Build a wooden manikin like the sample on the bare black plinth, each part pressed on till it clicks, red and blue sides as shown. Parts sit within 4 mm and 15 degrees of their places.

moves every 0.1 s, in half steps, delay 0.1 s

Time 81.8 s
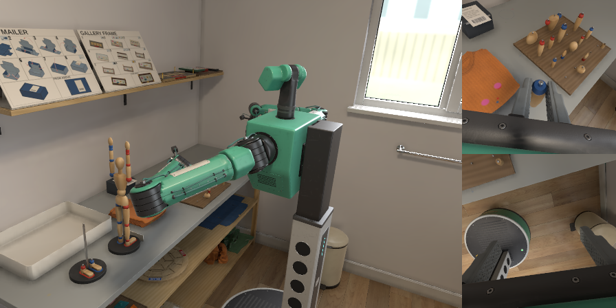C521 R540673740501600500551499586110e633625741 L443679625481557580597499523019e443639490

hold
L506496503499500501500
hold
hold
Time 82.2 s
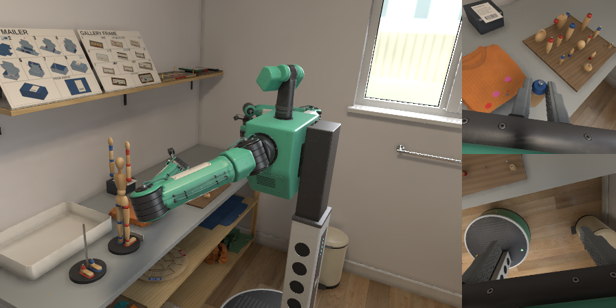C521 R535674738501600500548500587110e627625741 L441679621479557579597500526019e444639485

hold
L499470470499506499500
L499440445496512499500
L496422425496516499500
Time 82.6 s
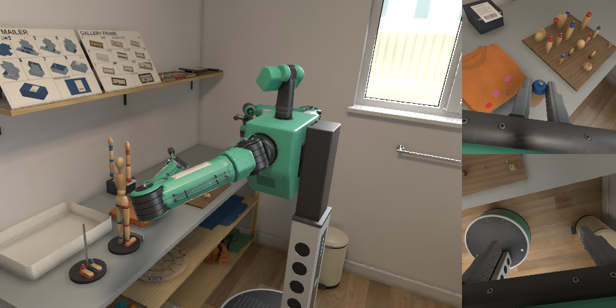C521 R534674738501600500548500587110e627625741 L441679620479558579597500525019e445637484

L495420418497518500500
L489420412497516500500
L485424411497516500500
L482430408500516500500
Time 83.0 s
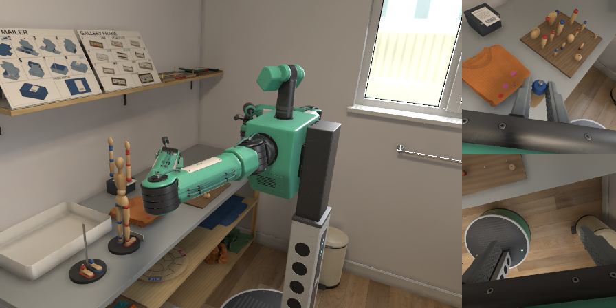C521 R535674738501600500549500587110e627625741 L439661603490560579599500513019e457623468

L481434404503514500500
L476440400503512500500
L472450398504510501500
L464462395506510500500
